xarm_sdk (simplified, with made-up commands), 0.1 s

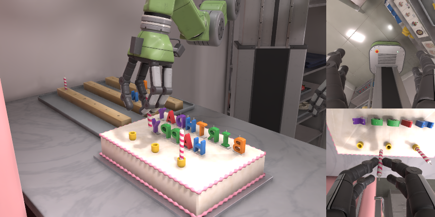R 661 -449 169, 19 -17 -97, 66 75 0, 4, tips 19 -10 147, 18 10 147, -18 20 147, -18 -20 147. L 378 87 50, 0 0 -100, 0 -100 0, 126, tips 18 74 147, 18 -74 147, -18 -74 147, -18 74 147. Base. Camera 1308 -376 414, -93 -5 -36, -4 100 -1
right.set_servo_cartesian([660.8, -449.1, 169.3, -179.9, 14.5, 138.5])
right.set_gripper_position(25)
right.move_thumb(19.3, -10.0, 147.2)
right.move_index(18.4, 9.8, 146.9)
right.move_middle(-18.4, 19.8, 146.6)
right.move_ring(-18.4, -19.8, 146.6)
left.set_servo_cartesian([378.1, 87.1, 49.5, -179.9, 0.0, 0.0])
left.set_gripper_position(850)
left.move_thumb(18.4, 74.0, 146.6)
left.move_index(18.4, -74.1, 146.5)
left.move_middle(-18.4, -74.1, 146.5)
left.move_ring(-18.4, 74.1, 146.5)
base.move(0.0, 0.0, 0.0)

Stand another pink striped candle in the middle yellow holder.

right.set_servo_cartesian([678.0, -435.4, 152.1, -179.9, 14.9, 134.5])
right.set_gripper_position(0)
right.move_thumb(19.3, -5.3, 145.5)
right.move_index(18.4, 3.2, 144.1)
right.move_middle(-18.4, 19.7, 146.7)
right.move_ring(-18.4, -19.7, 146.7)
left.set_servo_cartesian([378.1, 87.4, 49.5, -180.0, 0.0, 0.0])
